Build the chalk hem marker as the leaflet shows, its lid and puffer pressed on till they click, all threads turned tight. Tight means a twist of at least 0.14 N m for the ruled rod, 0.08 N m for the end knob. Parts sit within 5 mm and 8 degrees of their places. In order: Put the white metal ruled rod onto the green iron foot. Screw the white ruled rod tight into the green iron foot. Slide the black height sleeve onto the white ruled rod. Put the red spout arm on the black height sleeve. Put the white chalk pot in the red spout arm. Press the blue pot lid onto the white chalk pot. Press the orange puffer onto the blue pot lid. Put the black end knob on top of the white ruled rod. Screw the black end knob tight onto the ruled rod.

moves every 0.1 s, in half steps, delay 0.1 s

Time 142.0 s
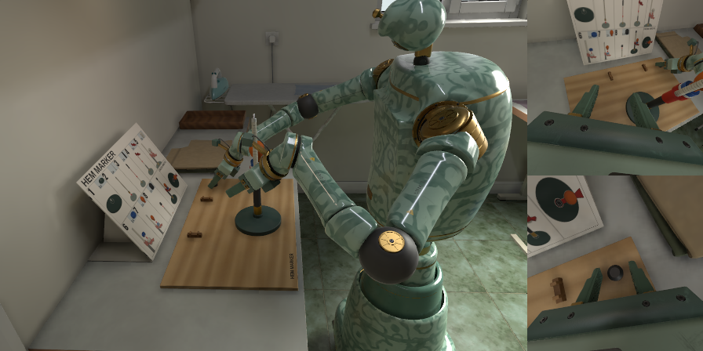C529 R449674546440579514522500597048e541609574 L480620447436564542555501583057e548602362

R500498502500500500460
R500498502500500500460
R500498500500500500460
R502498500500500500490
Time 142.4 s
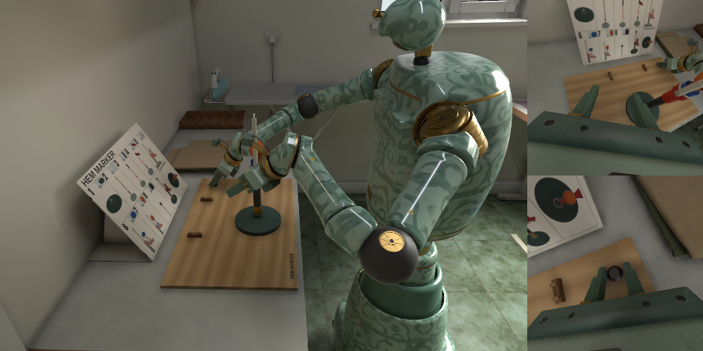C529 R448674546440579514522500597025e541609574 L480620447436564542555501583057e548602362

R502498500500500500490
R500500500500502500490
R500500500
hold
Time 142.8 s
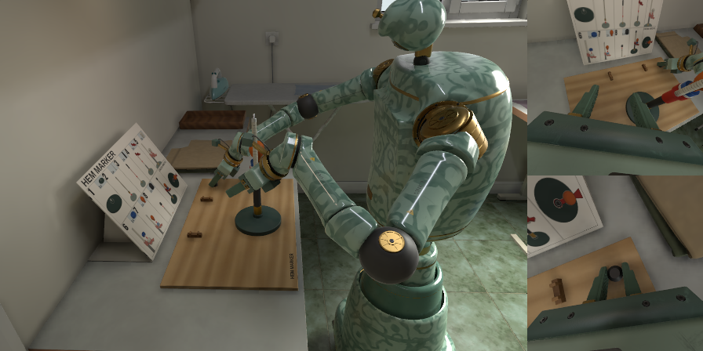C529 R448674546441579514523500597025e541609574 L480620447436564542555501583057e548602362

hold
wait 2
R502484500500498500500
R502466498
R503436493500496502500
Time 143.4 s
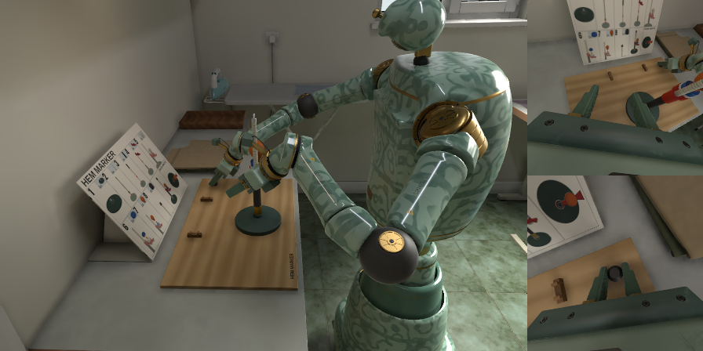C529 R449672546440579514522500597025e541609574 L480620447436564542555501583057e548602362

R506412485500492500500
R511398478500488500500
R515394467500484500500
R520392460500482500500
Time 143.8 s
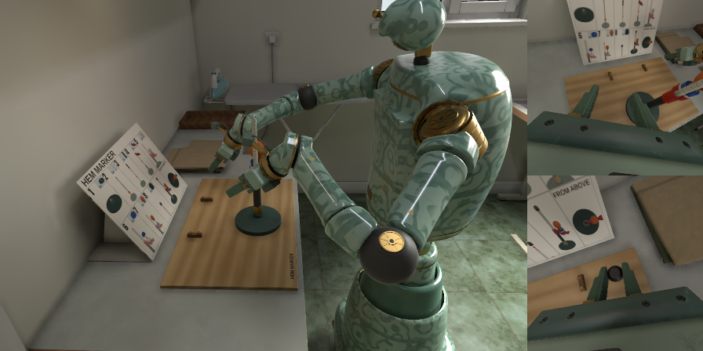C529 R450653543439579510516500599025e541603579 L480620447436564542555501583057e548602362

R524394456500480498500
R527394451500478498500
R529398449500476500500
R528400447500474500500
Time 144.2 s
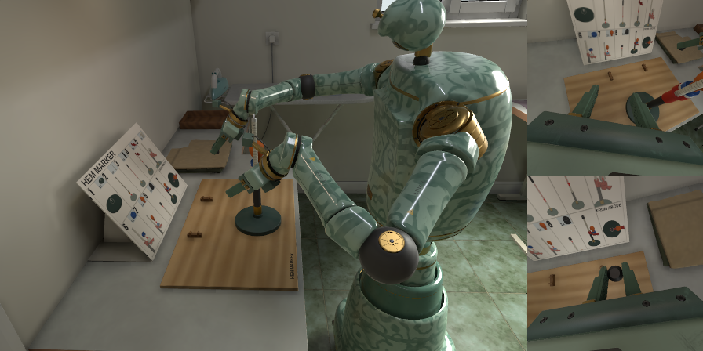C529 R455631533438579501501500600025e540593583 L480620447436564542555501583057e548602362

R530398447500472500500
R534400444500472498500
R538402442500472498500e491444495
R539406439500472500500
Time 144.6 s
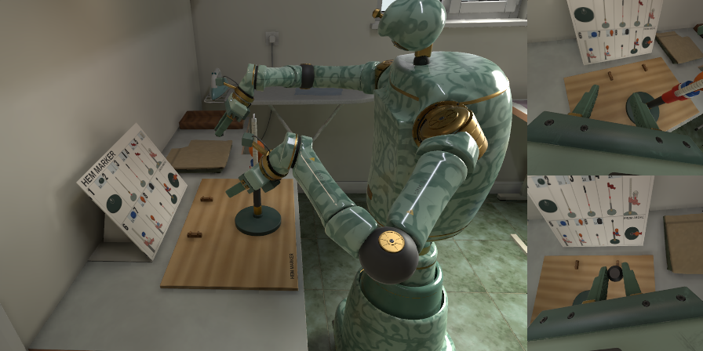C529 R462611522439579489482500598025e539584584 L480620447436564542555501583057e548602362

R543408439500472500500
R545410436500472498500
R546414434500472498500
R552420429500474500500
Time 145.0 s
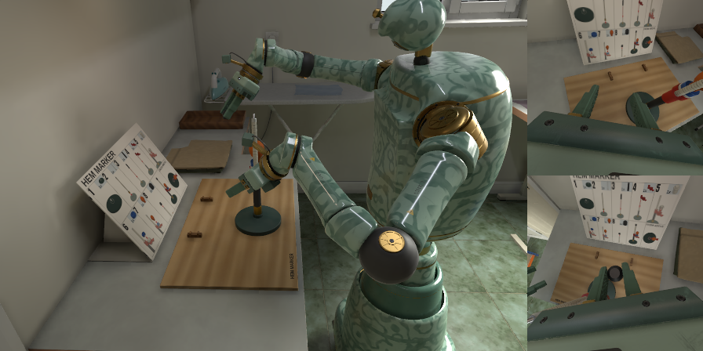C529 R471592509443579477462500593025e537573581 L480620447436564542555501583057e548602362

R557426426500476500500
R561436422498478500500
R564452419498478500500
R558482430500484500500
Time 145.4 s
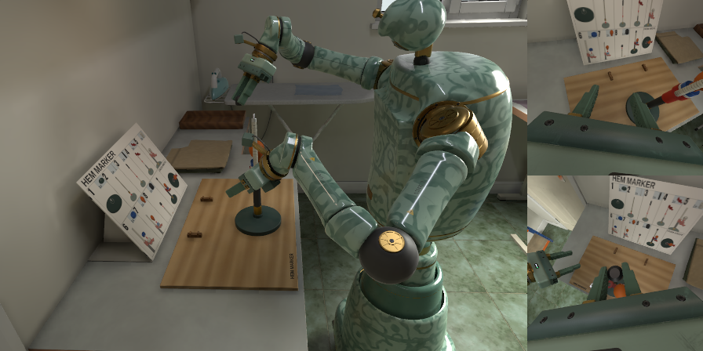C529 R483577493448579467447500585025e535563575 L480620447436564542555501584057e548602362

R546508446500488500500
R528522469
R510524488
R504516497
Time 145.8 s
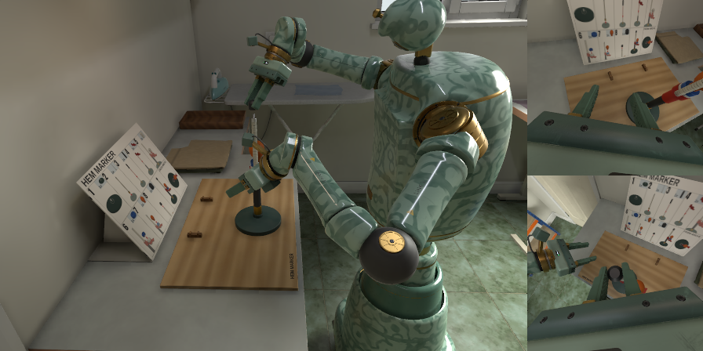C529 R491579484450579464441499581025e533561570 L480620447436564542555501583057e548602362

hold
hold
hold
R501498504500498498500
R499498508
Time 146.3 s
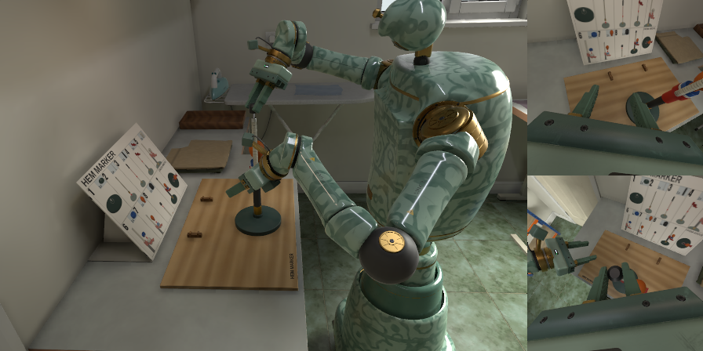C529 R491580483450579464441500581025e532562570 L480620447436564542555501583057e548602362

R499500508500500498500
R501504504
R502506502
R502506502
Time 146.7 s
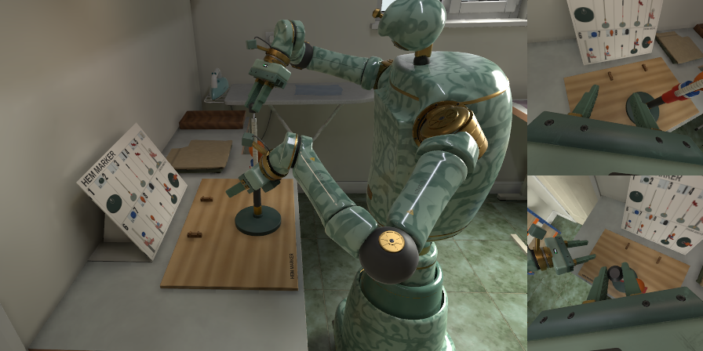C529 R491581485451579463440501580025e533562571 L480620447436564542555501583057e548602362

R500508502
R500510500
R502510500
R502498500
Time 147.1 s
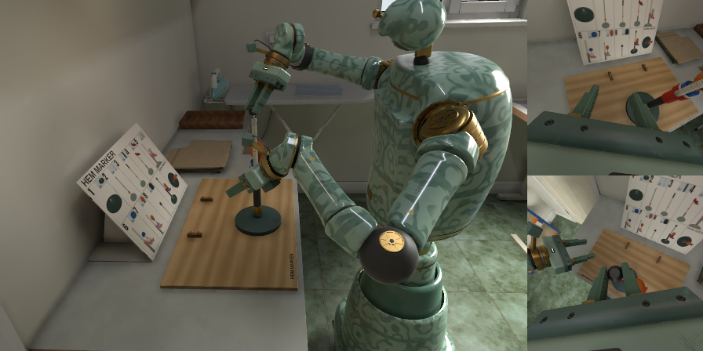C529 R491582485451579463440501580025e533564571 L480620447436564542555501583057e548602362

hold
hold
hold
hold
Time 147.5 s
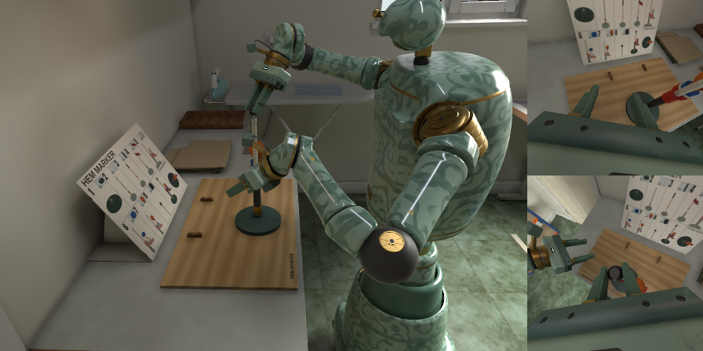C529 R491582485451579463440501580025e533564571 L480620447436564542555501583057e548602362

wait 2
R502498500502500498500
R500498502504500497500
R500500502504500497500
R502504502
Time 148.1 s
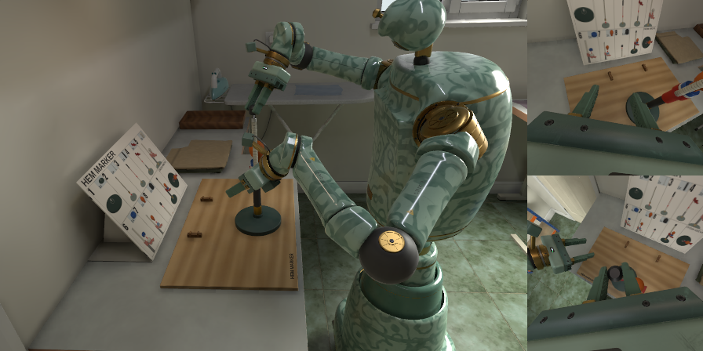C529 R491582485452580465440500580025e533563571 L480620447436564542555501583057e548602362

R504506501
R502500500
hold
hold
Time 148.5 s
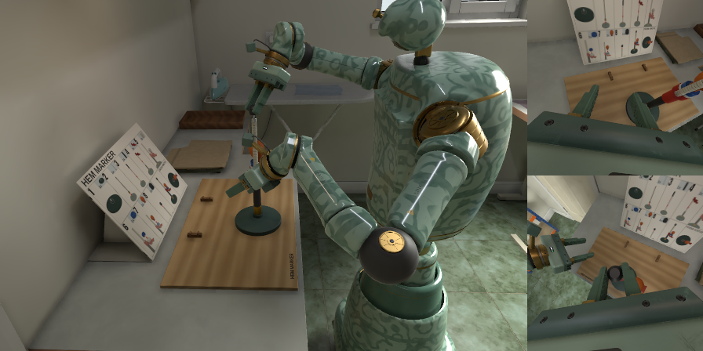C529 R491582485453581465440500580025e533563571 L480620447436564542555501584057e548602362

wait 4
R502498502
R500496502502498498500
R502498502
R504500499502500498500
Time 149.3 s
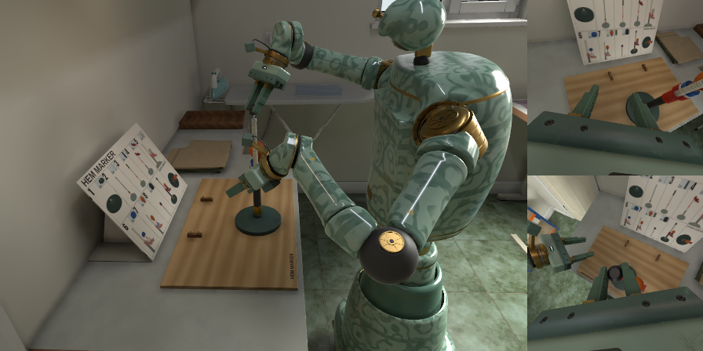C529 R491582485454581465440500580025e533562570 L480620447436564542555501583057e548602362

R504504497
R502504498
R502500500
hold
hold
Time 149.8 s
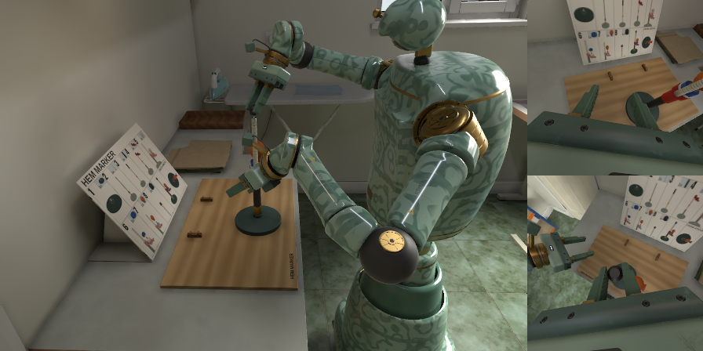C529 R491582485454582465440500580025e533562570 L480620447436564542555501583057e548602362

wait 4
R500498500
R500496502
R502496500502500500500
R502500498
R499504496
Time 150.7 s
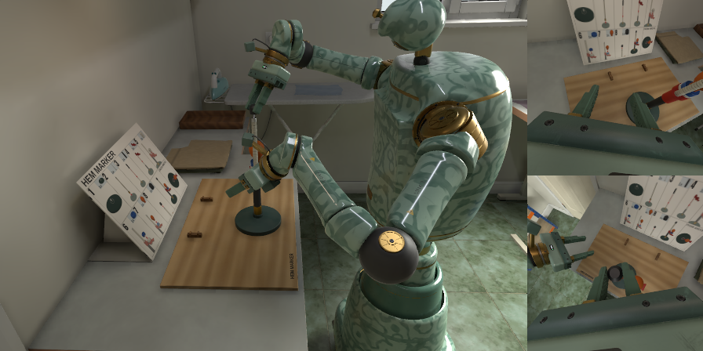C529 R491582485455582466440500580025e533561570 L480620447436564542555501583057e548602362

R500506498
R500500500
hold
hold
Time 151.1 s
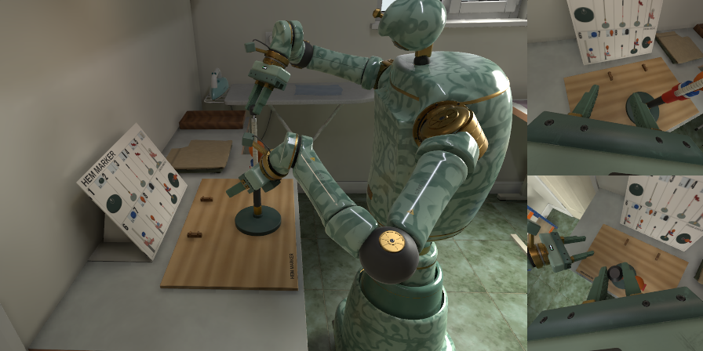C529 R491582485454582466440500580025e532561569 L480620447436564542555501583057e548602362

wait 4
R502498500
R502498502500498498500
hold
R500500500
R500502498
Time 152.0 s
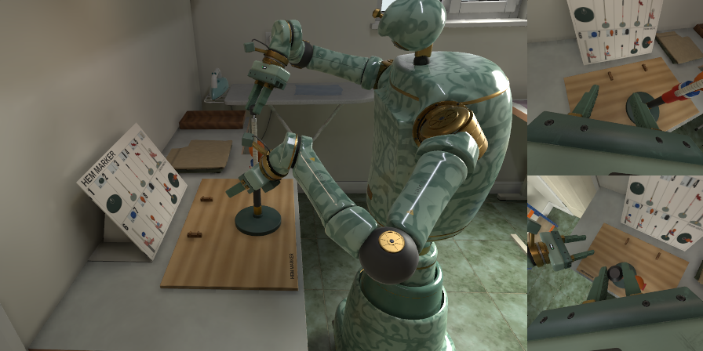C529 R491582485456583466439500579025e532561569 L480620447436564542555501583057e548602362

R500504498
R500508498
R500500500
hold
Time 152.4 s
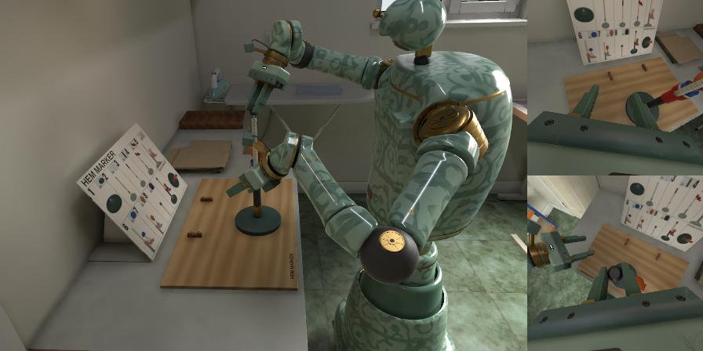C529 R491582485455582466439500580025e532562569 L480620447436564542555501583057e548602362

hold
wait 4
R500498500
R500498500502500498500
hold
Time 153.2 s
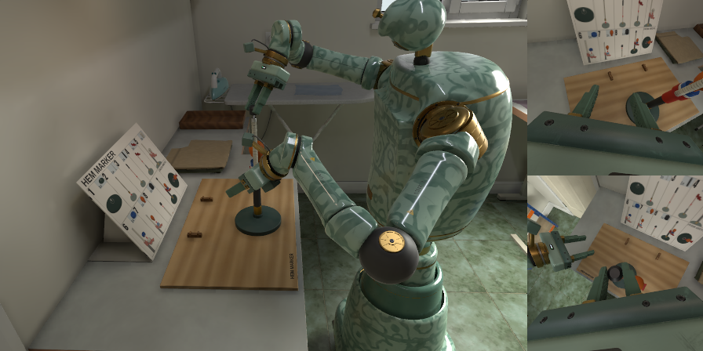C529 R491582485456583466439500579025e532562569 L480620447436564542555501583057e548602362

R502500498
R502504498
R502506498
R502506500500498500500
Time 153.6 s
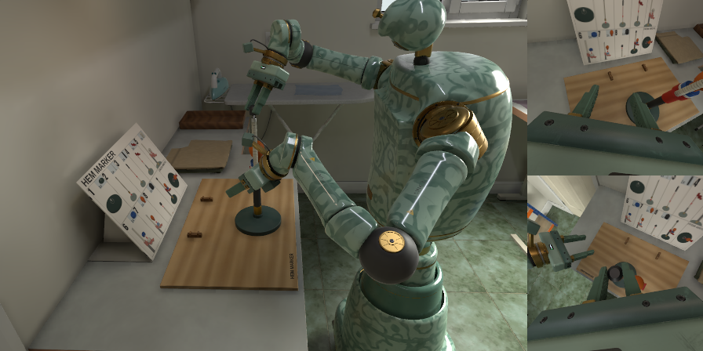C529 R491582485456583466439500580025e532561569 L480620447436564542555501583057e548602362

R502506500
R502508500
R502510500
R502510500
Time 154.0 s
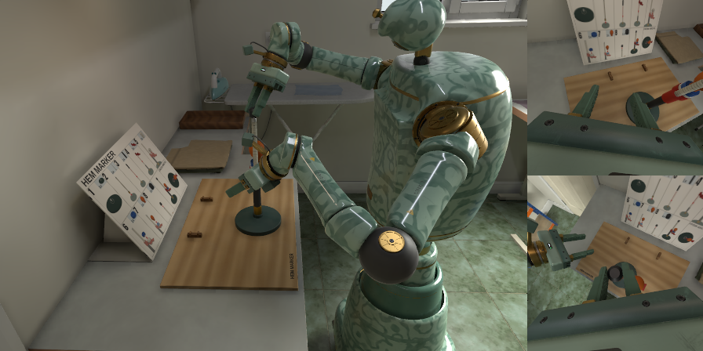C529 R491584485457583466439500579025e532562569 L480620447436564542555501583057e548602362

R502498500
hold
hold
hold
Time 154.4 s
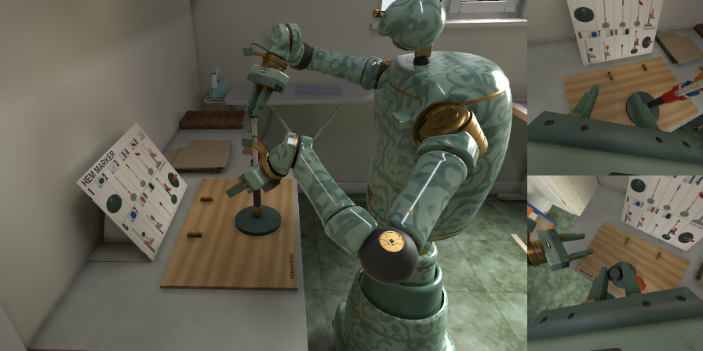C529 R491585485456583466439500579025e532563569 L480620447436564542555501583057e548602362

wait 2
R502502500500500498515
R502504500502498498500
R500502502507498491500
R502500502514500484500
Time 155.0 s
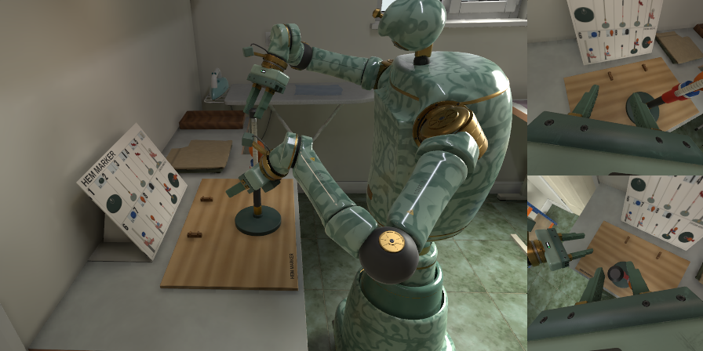C529 R491585485457584466438500579040e532563569 L480620447436564542555501584057e548602362

R504500501523500468500
R507500503534500456500
R509498503535500454500
R509498503534500456500
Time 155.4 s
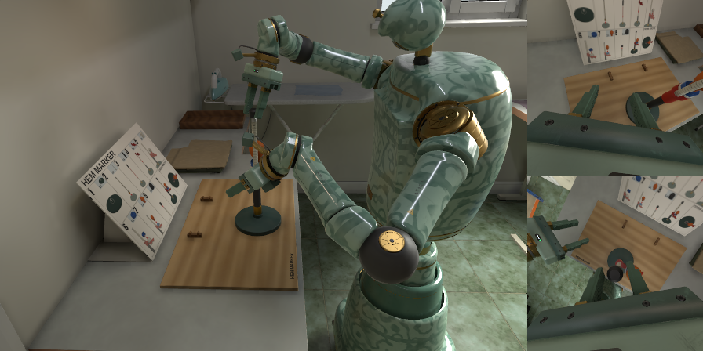C529 R491585485476595481438500579040e531555559 L480620447436564542555501584057e548602362

R507498503525500468500
R505496503515500481500
R502498502507500491500
hold
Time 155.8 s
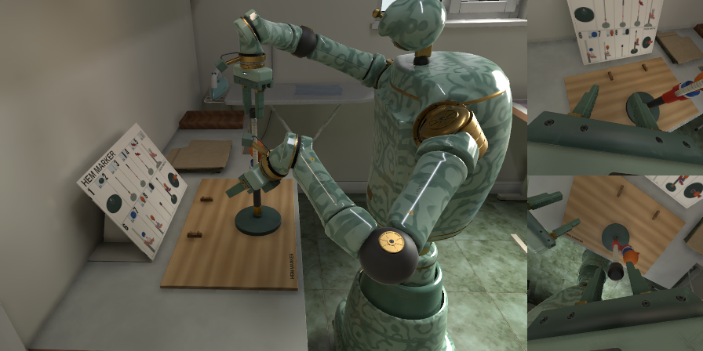C529 R493585486500600499438501578040e531547545 L480620447436564542555501584057e548602362

hold
R502498500
R502498500500492502500
R502498500498452502500
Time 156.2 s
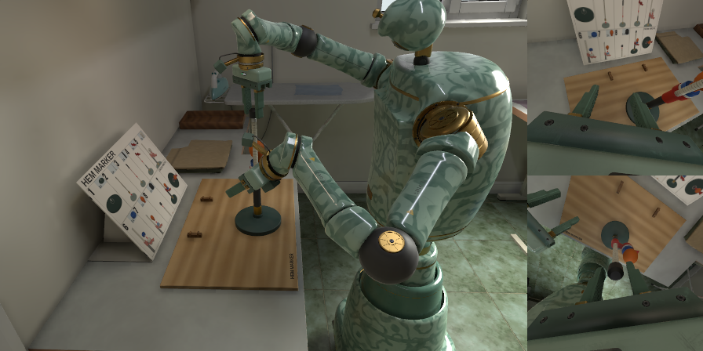C529 R493585486502600500438501578040e531547544 L480620447436564542555501583057e548602362

R502500500498416502482
R500500502498434500500
R500500502500472500500
hold
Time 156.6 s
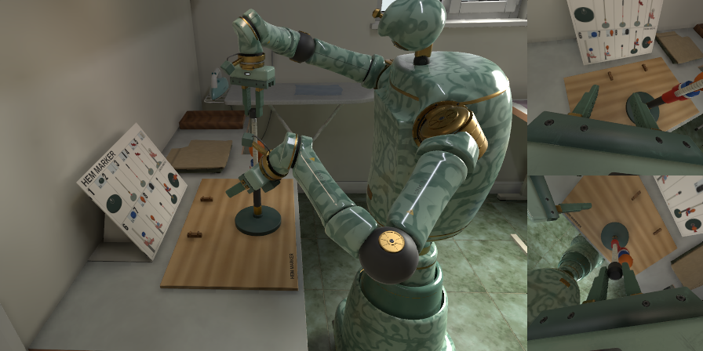C529 R492585486500600499412501547025e529551545 L480620447436564542555501583057e548602362

R504500499500506500500
R502500500500546500500
R504500499500588500500
R504500499500610500500
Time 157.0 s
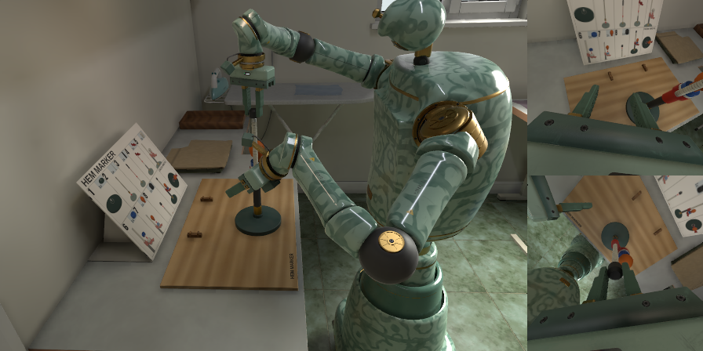C529 R493585486500600500417500555025e530550545 L480620447436564542555501583057e548602362

R504500499500612500500
R504500499500614500500
R504500499500614500500e521456495
R504500499500614500500
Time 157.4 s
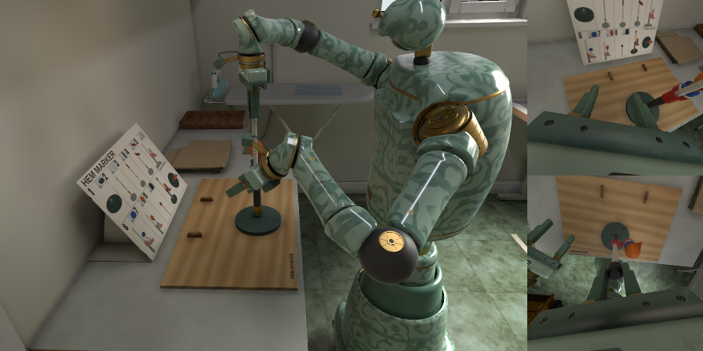C529 R493585486500600499482501598025e533543545 L480620447436564542555501583057e548602362

R504500499500614500500e511476492
R504500499500614500500e501494496
R504500499500614500500e499498496
R504500499500614500500e502498500
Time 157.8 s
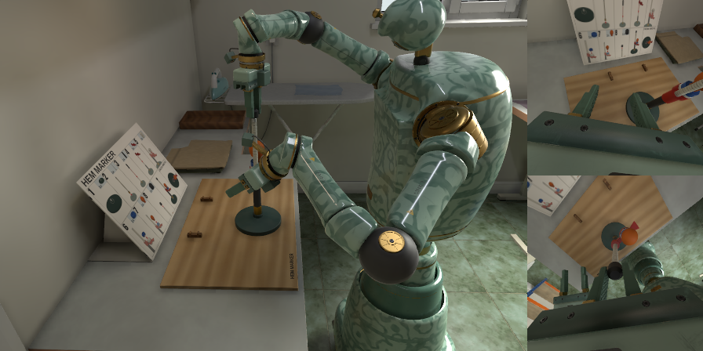C529 R493585486500600499560501580025e536537544 L480620447436564542555501583057e548602362

R504500499500614500500e500500498
R504500499500614500500e498502498
R504500499500614500500e498502500
R504500499500612500500e500500500
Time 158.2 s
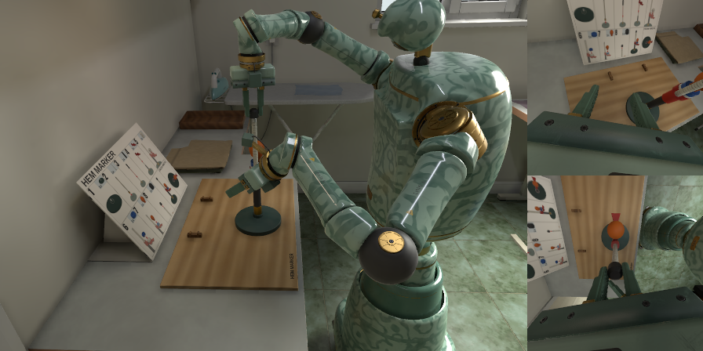C529 R493585486500600500600500509025e536537544 L480620447436564542555501583057e548602362

R504500499500616500500e502498500
R504500499500616500500e502498500
R504500499500614500500e500500500
R504502499500612500500e498502500
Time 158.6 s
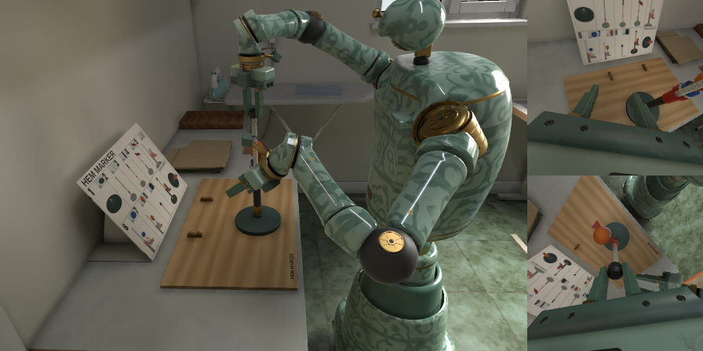C529 R493585486500600500574500433025e536537544 L480620447436564542555501583057e548602362

R504502499500614500500e498504502
R504502499500614500500e502498500
R504502499500614500500e502498500
R504502499500614500500e500500500
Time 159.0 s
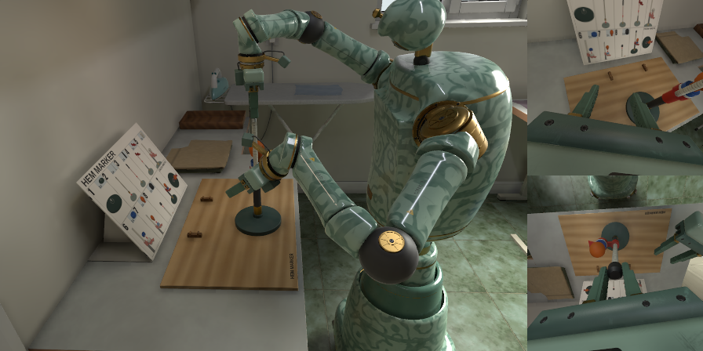C529 R493585486500600500502500400025e536537543 L480620447436564542555501583057e548602362

R504502499500606500500e498502500
R504502499500568500500
hold
hold
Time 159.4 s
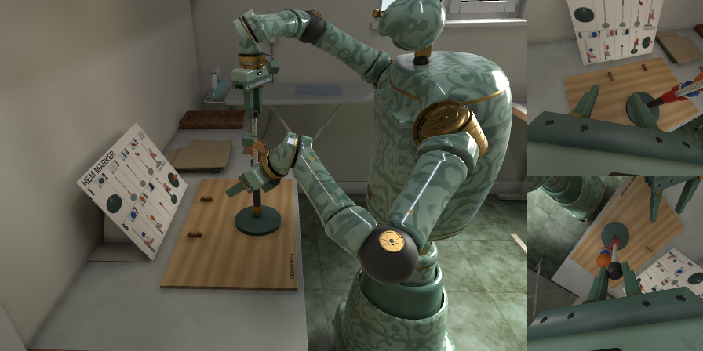C529 R493585486500600500437500423025e536536543 L480620447436564542555501584057e548602362

hold
R504500499500450500513
R504498497500402498500
R502496500500380500500
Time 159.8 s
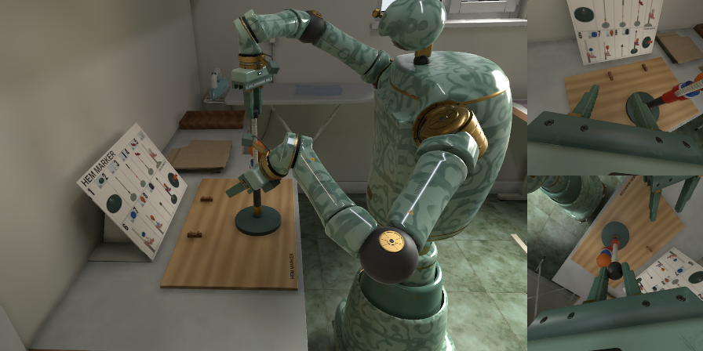C529 R493585486500600500446500416036e536537544 L480620447436564542555501583057e549602362

R500498500500380500500
R500500502500380500500
R500500502500378500500
R500498500500380500500e481548495
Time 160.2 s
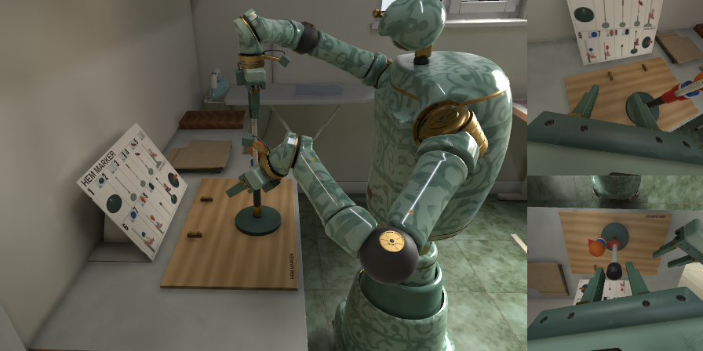C529 R493585486500600500530500405038e531546545 L480620447436564542555501583057e549602362

R500498500500380500500
R500500500500378500500e489532494
R502502500500380500500e493512497
R502500500500380502500e498504498
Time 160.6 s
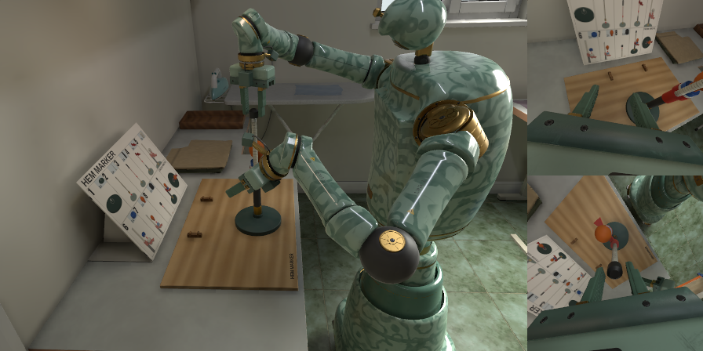C529 R493585486500600499593499463038e528554544 L480620447436564542555501583057e549602362

R500498500500380502500e500500502
R500498502500380502500e498496500
R502500500502378500500e500498498
R502500500502380500500e500500498
